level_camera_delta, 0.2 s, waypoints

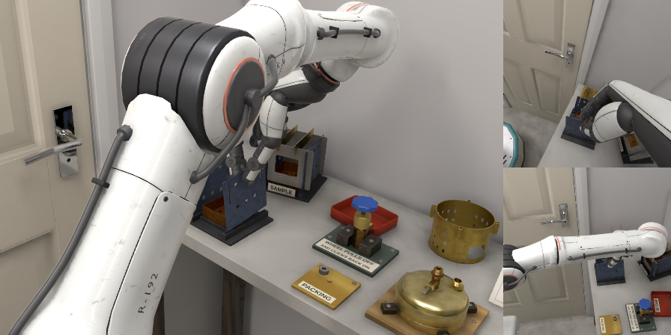R 10 413 815, -20 95 -25, -71 3 70, 0, tips 21 58 176, 34 74 178, 8 76 177, -14 60 80, -31 59 72. Base. Camera 523, 2 45 90, 100 -5 0

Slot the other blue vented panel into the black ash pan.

R499503499500500500501t503526490i496487494m499490494r500500500l501500500 B500500500
